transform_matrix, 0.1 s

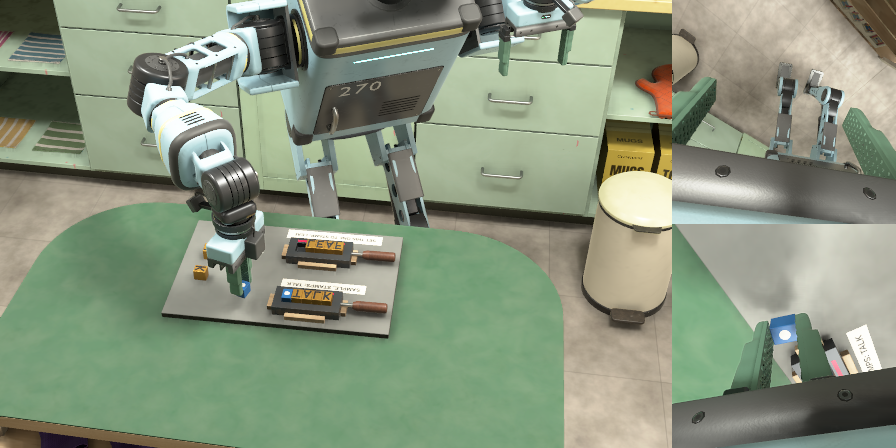R 598 -423 60, -1 0 -100, -75 66 1, 21. L 384 198 246, 0 0 -100, 0 -100 0, 110. Camera 1794 -603 1181, -74 22 -64, 29 96 -2
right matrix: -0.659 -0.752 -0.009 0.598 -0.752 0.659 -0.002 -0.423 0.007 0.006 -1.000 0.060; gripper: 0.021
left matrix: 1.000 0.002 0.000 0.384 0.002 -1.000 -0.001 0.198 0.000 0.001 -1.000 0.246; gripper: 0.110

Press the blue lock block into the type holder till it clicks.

right matrix: -0.619 -0.785 -0.009 0.583 -0.785 0.619 -0.002 -0.403 0.007 0.006 -1.000 0.071; gripper: 0.000
left matrix: 1.000 0.002 0.000 0.384 0.002 -1.000 -0.001 0.199 0.000 0.001 -1.000 0.246
